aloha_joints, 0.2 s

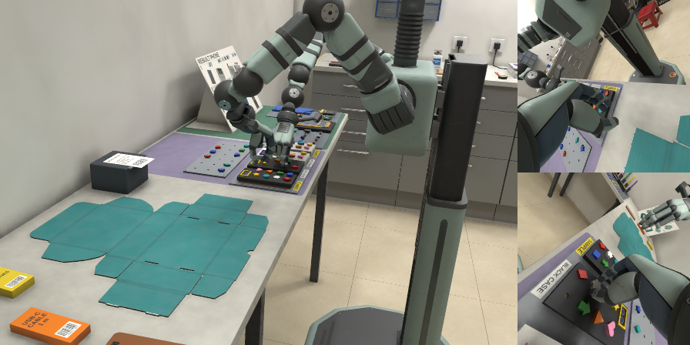R joints 120 14 54 119 16 -2 -71, 359 68 36, 0 1 -100, 6 100 1, 7, tips 12 25 105, 13 52 105, 6 38 54, -9 35 49. L joints 150 18 -23 106 -41 -66 -115, 373 286 115, -1 0 -100, 51 86 0, 21, tips 12 -23 105, 20 -56 105, 5 -56 106, -8 -34 55. Torso joints 686. Base. Camera 48 1477 557, 25 -90 -36, -96 -28 4
[2.611, 0.314, -0.410, 1.859, -0.713, -1.155, -2.012, 0.26, 0.012, -0.023, 0.105, 0.020, -0.056, 0.105, 0.005, -0.056, 0.106, -0.008, -0.034, 0.055, 2.095, 0.238, 0.945, 2.078, 0.277, -0.037, -1.247, 0.09, 0.012, 0.025, 0.105, 0.013, 0.052, 0.105, 0.006, 0.038, 0.054, -0.009, 0.035, 0.049, 0.686, 0.000, 0.000, 0.000]

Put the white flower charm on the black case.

[2.611, 0.314, -0.410, 1.859, -0.713, -1.155, -2.012, 0.26, 0.012, -0.023, 0.105, 0.020, -0.056, 0.105, 0.005, -0.056, 0.106, -0.008, -0.034, 0.055, 2.092, 0.236, 0.942, 2.077, 0.276, -0.034, -1.250, 0.00, 0.013, 0.032, 0.103, 0.014, 0.045, 0.103, 0.006, 0.038, 0.054, -0.009, 0.035, 0.049, 0.686, 0.000, 0.000, 0.000]
